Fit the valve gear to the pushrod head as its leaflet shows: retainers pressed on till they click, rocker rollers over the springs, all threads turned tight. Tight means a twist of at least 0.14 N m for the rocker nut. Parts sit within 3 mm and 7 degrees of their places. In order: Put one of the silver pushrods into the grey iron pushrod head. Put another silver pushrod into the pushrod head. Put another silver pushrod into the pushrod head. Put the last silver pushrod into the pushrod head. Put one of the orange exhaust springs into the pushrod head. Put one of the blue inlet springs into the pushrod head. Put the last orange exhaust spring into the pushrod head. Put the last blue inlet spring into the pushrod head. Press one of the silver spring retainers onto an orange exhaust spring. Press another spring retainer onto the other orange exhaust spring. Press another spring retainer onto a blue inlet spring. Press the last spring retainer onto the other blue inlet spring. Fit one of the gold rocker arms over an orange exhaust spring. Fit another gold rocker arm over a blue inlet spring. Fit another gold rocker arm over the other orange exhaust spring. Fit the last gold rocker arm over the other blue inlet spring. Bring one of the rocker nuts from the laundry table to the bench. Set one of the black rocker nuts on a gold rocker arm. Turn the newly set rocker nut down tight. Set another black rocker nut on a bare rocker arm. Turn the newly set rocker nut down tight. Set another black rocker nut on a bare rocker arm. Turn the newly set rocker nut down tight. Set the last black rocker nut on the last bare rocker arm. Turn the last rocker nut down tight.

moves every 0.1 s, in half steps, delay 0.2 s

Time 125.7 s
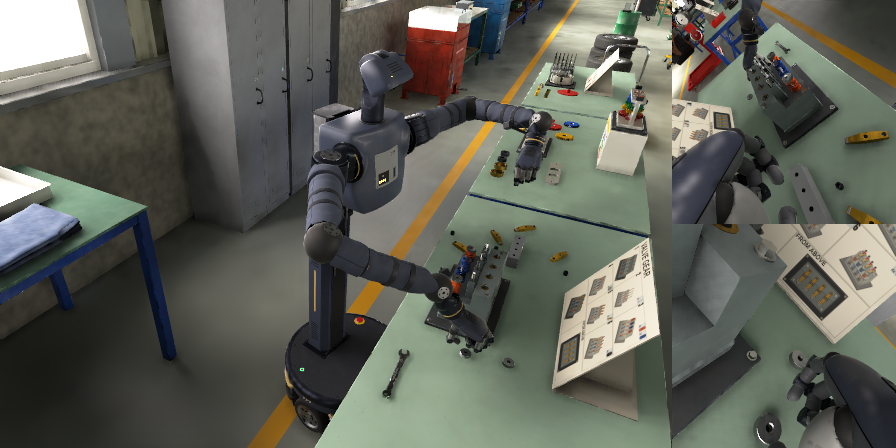C532 R592734480500600500598500479025t517519606i516575608m506543575r490540566l479539560e495654481 L659682621500600500547500588011t518471606i517434608m507456574r491459566l479461559e629643705

R498526498498500500500
R500528498
R500526500
R498524500
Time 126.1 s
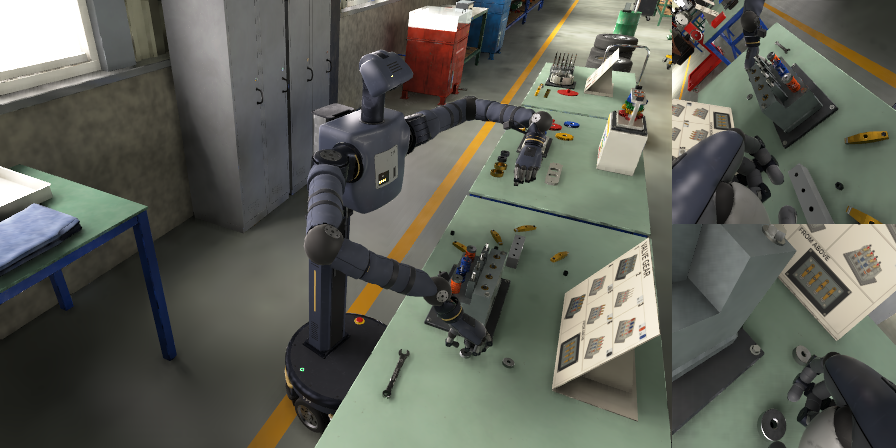C532 R592738480500600499598500479025t517519606i516575608m506543575r490540566l479539560e495655481 L659682621500600500547500588011t518471606i517434608m507456574r491459566l479461559e629643705

R498522500
R500512500
hold
R500502500
